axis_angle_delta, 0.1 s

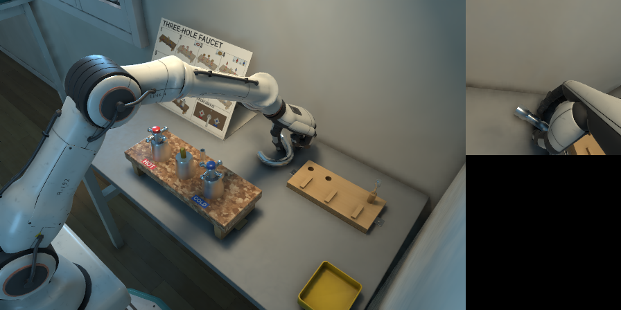R 817 -118 27, 4 7 -100, 84 -54 -1, 39, tips 22 36 177, 34 97 178, 9 97 178, -14 57 94, -31 55 84. Base. Camera 86 -519 777, 54 47 -70, 66 -76 -1

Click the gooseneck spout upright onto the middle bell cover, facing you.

position: 0.0 0.0 -0.4; gripper: 4.0; thumb: 0.0 0.0 0.0; ring: 0.0 0.0 0.0; little: 0.0 0.0 0.0
base: 0.0 0.0 0.0
